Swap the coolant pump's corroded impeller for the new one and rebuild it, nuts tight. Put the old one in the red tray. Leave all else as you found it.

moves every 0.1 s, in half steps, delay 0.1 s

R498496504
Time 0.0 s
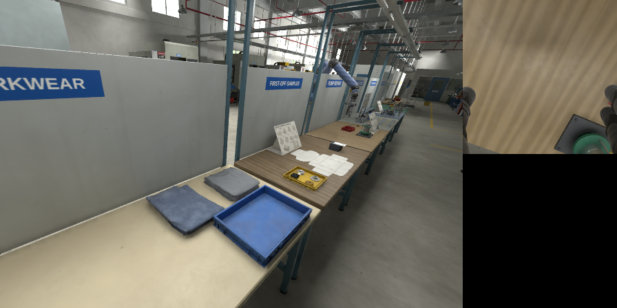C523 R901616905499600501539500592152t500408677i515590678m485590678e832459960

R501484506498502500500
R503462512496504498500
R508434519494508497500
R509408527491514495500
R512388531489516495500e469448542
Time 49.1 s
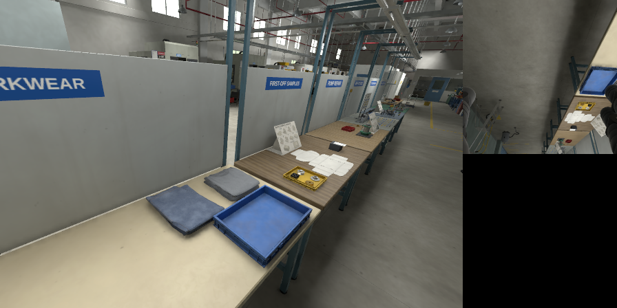C523 R531461157537584540427500568152t500408677i515590678m485590678e518414018

B533467499
B535465500
B537463500
B539461500
B541459499
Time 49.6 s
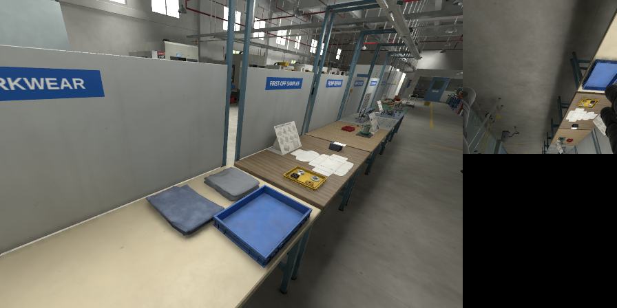C523 R548461174537584540427500569152t500408677i515590678m485590678e532414032

B543457499
B544456500
B545455500
B547453499
B548452499
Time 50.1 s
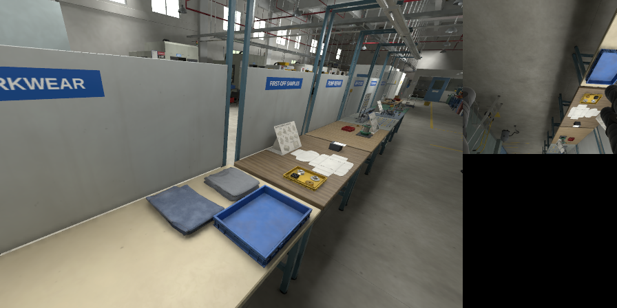C523 R573461200537584539427500569152t500408677i515590678m485590678e558414060

B549451499
B550450500
B551449500
B551449499
B551448499
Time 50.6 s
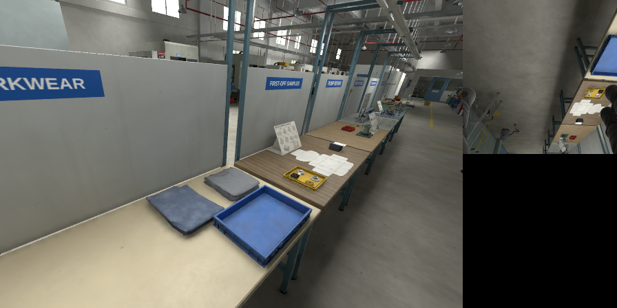C523 R596461224537584539427500569152t500408677i515590678m485590678e579414082

B552448499
B552448499
B552449499
B552449500
B551448500
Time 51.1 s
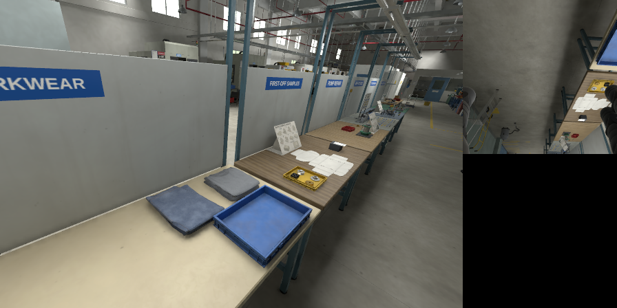C523 R623461251537584539428500569152t500408677i515590678m485590678e605414109

B550449499
B551450499
B550450499
B549451500
B547453500
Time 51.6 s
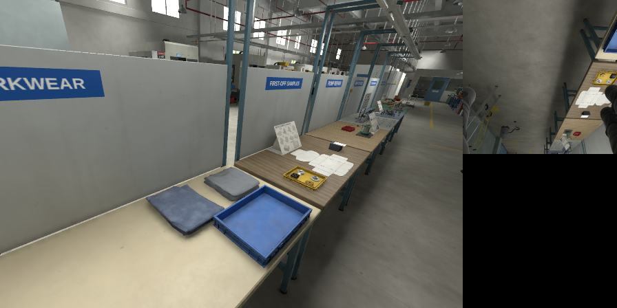C523 R651461280538584539428500569152t500408677i515590678m485590678e636414141

B546454499
B545455499
B544456500
B542458500
B540459499
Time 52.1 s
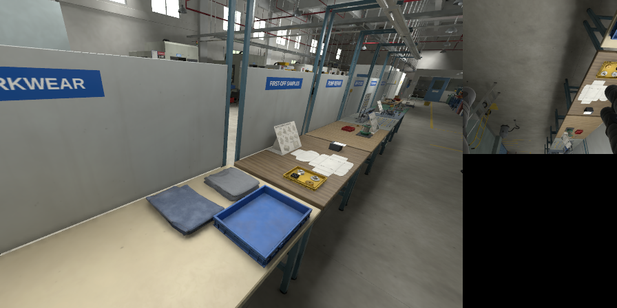C523 R672461301538584539428500569152t500408677i515590678m485590678e654414160

B539461499
B537463500
B535466500
B532468499
B530470499
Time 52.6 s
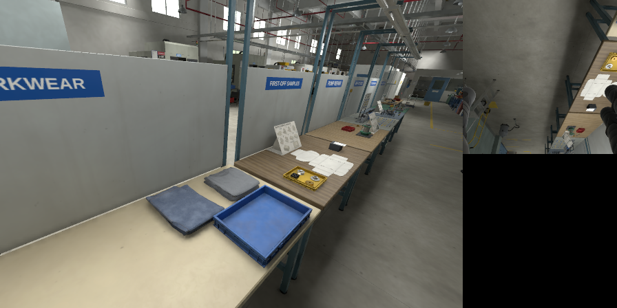C523 R692461321538584539428500569152t500408677i515590678m485590678e674414180

B528472500
B526474500
B523477500
B520479500
B518482500
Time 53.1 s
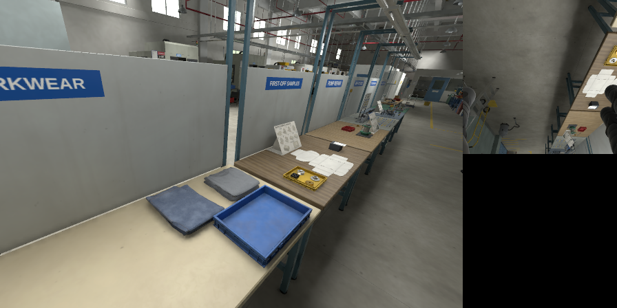C523 R706461336538584539428500570152t500408677i515590678m485590678e690414196

B516485499
B513488499
B510490500
B507493500
B504495500
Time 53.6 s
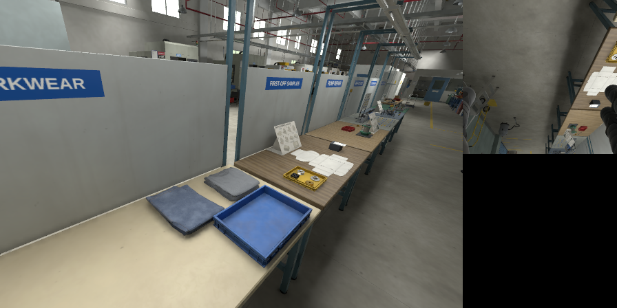C523 R712461342538584539428500570152t500408677i515590678m485590678e695414202

hold
B502498500
B504497500
B506494500
B509491500
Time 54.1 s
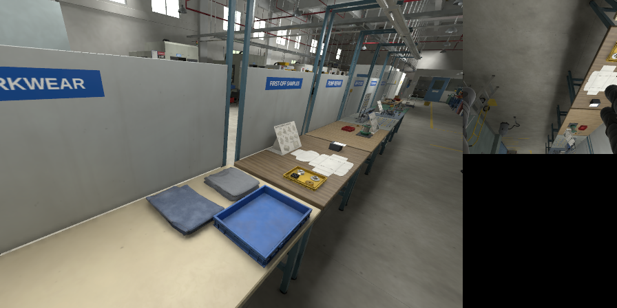C523 R713460343538584539428500570152t500408677i515590678m485590678e697414204

B512488500
B515485500
B518482500
B520480500
B522478500
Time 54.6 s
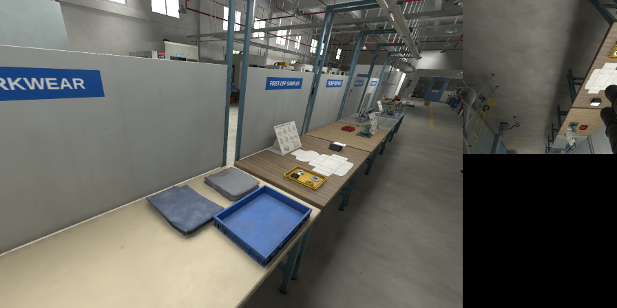C523 R722461351538584539428500570152t500408677i515590678m485590678e704414211

B525475500
B528472500
B530470500
B532468500
B535466500
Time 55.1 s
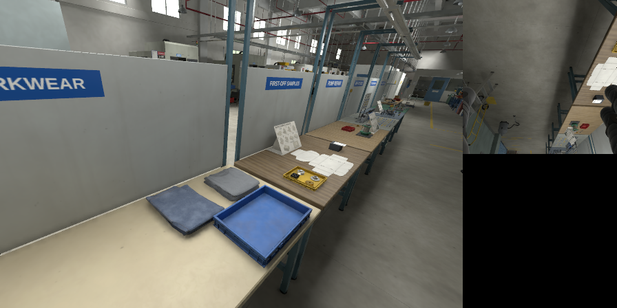C523 R735461365538584539428500570152t500408677i515590678m485590678e717414225

B537464500
B539462500
B540460501
B542458501
B543457500
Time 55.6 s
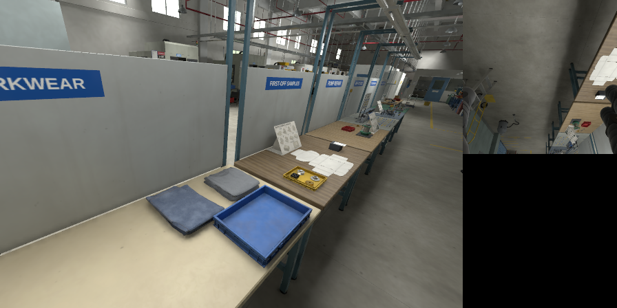C523 R754461386538584539428500570152t500408677i515590678m485590678e736414244

B545455500
B546454500
B548453500
B549452500
B550451500
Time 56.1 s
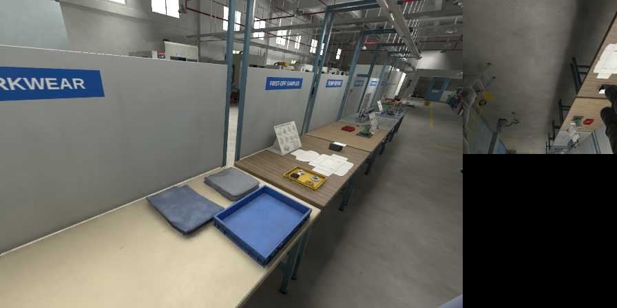C523 R778461410538584539428500570152t500408677i515590678m485590678e759414269

B550450500
B551449500
B552448500
B552448500
B552449500
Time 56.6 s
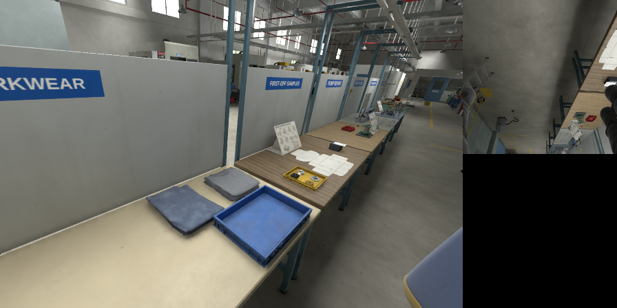C523 R804461437538584539428500570152t500408677i515590678m485590678e785414295

B552449501
B552448501
B552448500
B551449500
B551450500
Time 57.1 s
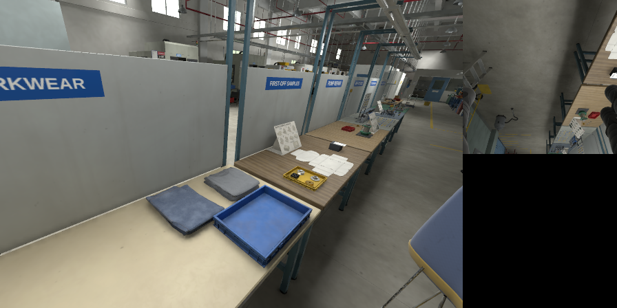C523 R833461468538584539428500569152t500408677i515590678m485590678e817414329

B550450500
B549451500
B548452500
B547453500
B546455500
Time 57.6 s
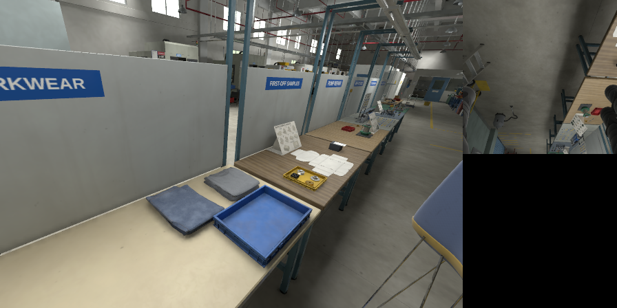C523 R858461494538584539428500569152t500408677i515590678m485590678e842414355

B545456500
B543457500
B541459501
B540461501
B538462500
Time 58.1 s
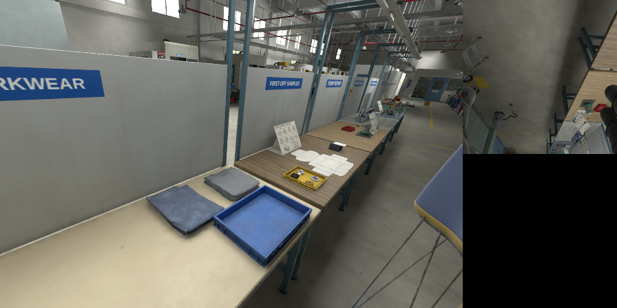C523 R877461515538584539428500569152t500408677i515590678m485590678e859414373

B535465500
B534467500
B532469500
B529471500
B526473500
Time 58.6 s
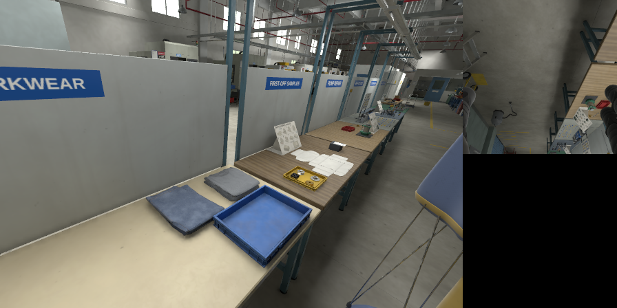C523 R896461535538584539428500569152t500408677i515590678m485590678e880414395

B524475500
B522478500
B520481500
B517484500
B514486500
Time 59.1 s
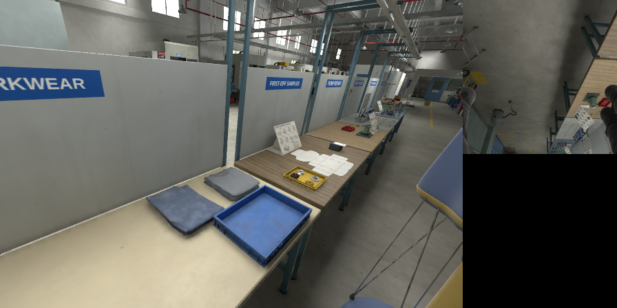C523 R906461545538584539428500569152t500408677i515590678m485590678e889414404

B511489500
B508492500
B506494500
hold
B501498500
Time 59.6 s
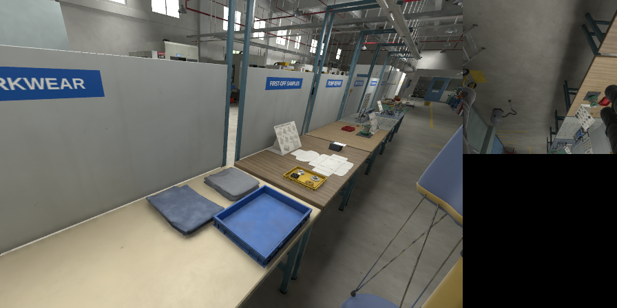C523 R911461550538584539428500569152t500408677i515590678m485590678e895414410

B502497502
B504494504
B506490505
B508486507
B510482508
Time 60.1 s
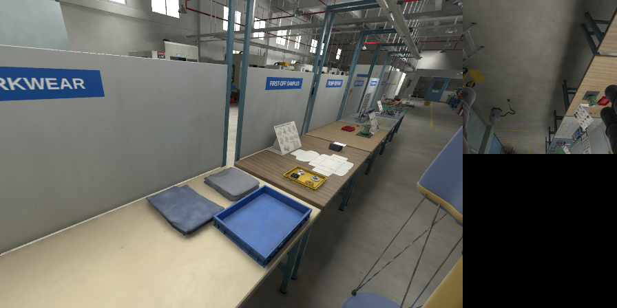C523 R912461553537584540427500568152t500408677i515590678m485590678e897414414

B512479510
B515476512
B517473514
B518470515
B520467516
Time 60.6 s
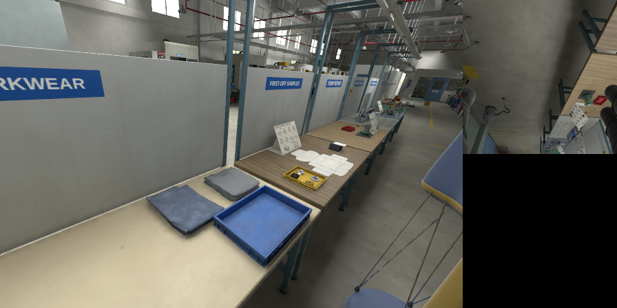C523 R917461568536584541424500565152t500408677i515590678m485590678e908414426

B522465518
B523462519
B524460520
B526458521
B527456522
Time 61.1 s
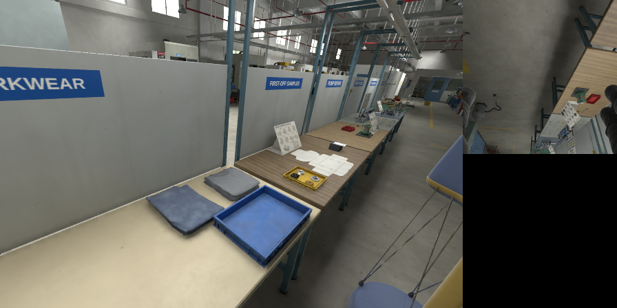C523 R925461590533584543420500560152t500408677i515590678m485590678e925414448

B528454523
B529453524
B530452525
B530451525
B530450525
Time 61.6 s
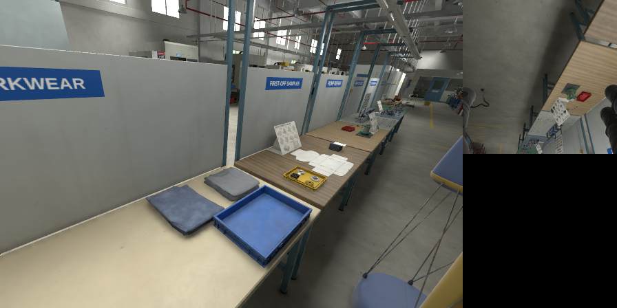C523 R932461620529584546415500553152t500408677i515590678m485590678e943414477

B531450525
B531450525
B531450525
B531451525
B530452525
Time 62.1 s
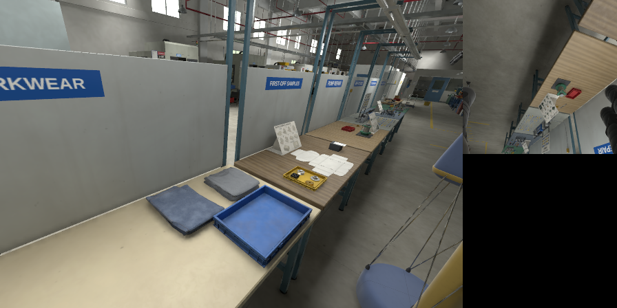C523 R937461655524584549410500544152t500408677i515590678m485590678e964414517

B529452524
B529453523
B528454523
B527456522
B526458521
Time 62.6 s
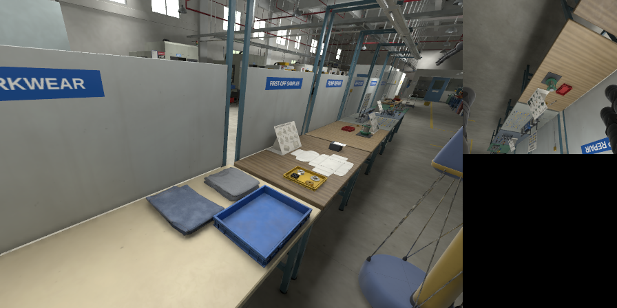C523 R939461682520584550407500537152t500408677i515590678m485590678e975414543

B525460520
B523462519
B521465518
B520468516
B518470515
